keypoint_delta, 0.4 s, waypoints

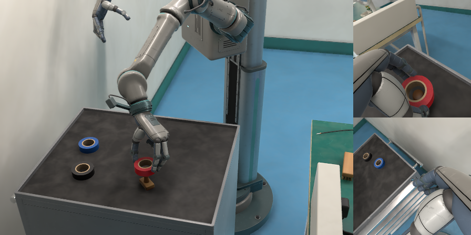R -238 627 1550, 62 57 -54, -78 52 -35, 93, tips 15 -10 122, 21 103 119, 4 105 123, -13 105 119, -28 101 98. L -106 792 993, -22 93 -31, -82 0 58, 54, tips 15 -12 122, 24 -81 123, 6 -81 123, -8 -28 65, -17 -31 57. Camera 873, -2 55 84, 100 3 0

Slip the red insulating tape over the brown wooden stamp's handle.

R500500500 L500536500511500492487500509t499481497i499512499m500511498r500500498l501500501
